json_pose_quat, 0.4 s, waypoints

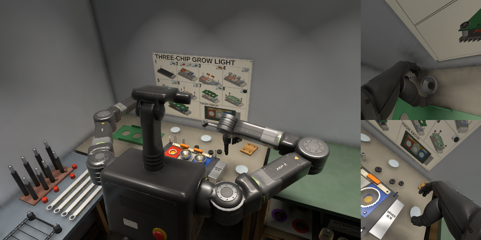R 483 -128 153, 0 0 -100, 100 -2 0, 67, tips 15 6 124, 24 87 126, 6 87 125, -10 40 66, -21 39 60. L 720 444 73, 0 -1 -100, -88 -48 1, 73, tips 15 -3 124, 23 -91 126, 6 -91 126, -10 -40 66, -22 -39 59. Base. Camera -409 -324 896, 76 37 -54, 39 -92 -7
{"right": {"position": [0.483, -0.128, 0.153], "rotation": [0.000, -0.716, -0.698, 0.001], "gripper": 0.067, "thumb": [0.015, 0.006, 0.124], "index": [0.024, 0.087, 0.126], "middle": [0.006, 0.087, 0.125], "ring": [-0.010, 0.040, 0.066], "little": [-0.021, 0.039, 0.060]}, "left": {"position": [0.720, 0.444, 0.073], "rotation": [0.004, 0.861, -0.509, 0.000], "gripper": 0.073, "thumb": [0.015, -0.003, 0.124], "index": [0.023, -0.091, 0.126], "middle": [0.006, -0.091, 0.126], "ring": [-0.010, -0.040, 0.066], "little": [-0.022, -0.039, 0.059]}, "base": [0.000, 0.000, 0.000]}

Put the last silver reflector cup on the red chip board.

{"right": {"rotation": [0.001, -0.719, -0.695, -0.001], "gripper": 0.068, "index": [0.024, 0.088, 0.126], "middle": [0.006, 0.088, 0.125]}, "left": {"position": [0.726, 0.450, 0.062], "rotation": [0.001, 0.861, -0.508, 0.002], "little": [-0.021, -0.039, 0.059]}, "base": [0.000, -0.001, 0.000]}
